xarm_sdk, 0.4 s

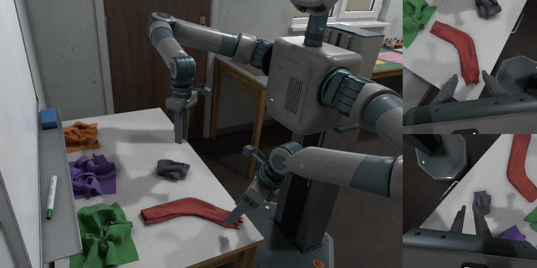R 499 -80 902, 0 1 -100, 82 58 1, 26. L 462 251 826, 26 -36 -90, -81 -59 0, 74. Base. Camera 867 813 1469, -39 -78 -49, -91 42 5
right.set_servo_cartesian([498.7, -80.2, 902.2, 179.7, -0.1, 125.1])
right.set_gripper_position(170)
left.set_servo_cartesian([461.7, 250.6, 825.6, 180.0, -26.2, -53.7])
left.set_gripper_position(492)
base.move(0.0, 0.0, 0.0)

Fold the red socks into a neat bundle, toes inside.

right.set_servo_cartesian([449.8, -111.2, 898.5, 180.0, -0.2, 110.2])
left.set_servo_cartesian([461.2, 250.7, 822.0, 179.8, -28.7, -53.6])
base.move(0.0, 0.1, 0.0)
